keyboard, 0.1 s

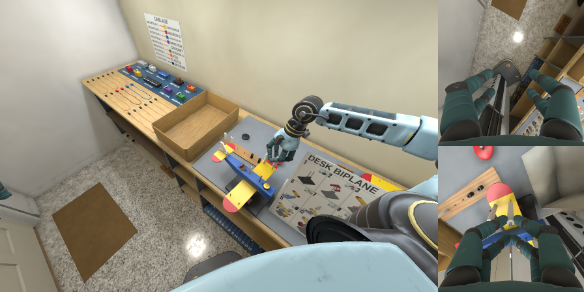R 218 492 346, -17 98 -8, 37 -1 -93, 6, tips 19 -12 130, 19 11 131, -19 4 131, -19 -7 131. L -441 284 86, 0 100 0, 27 0 96, 56, tips 19 36 131, 19 -36 131, -19 -36 131, -19 36 131. Base. Head -21 50. Camera 698, 0 77 64, 100 0 0

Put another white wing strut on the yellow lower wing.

R> d1 f3 w1 x6
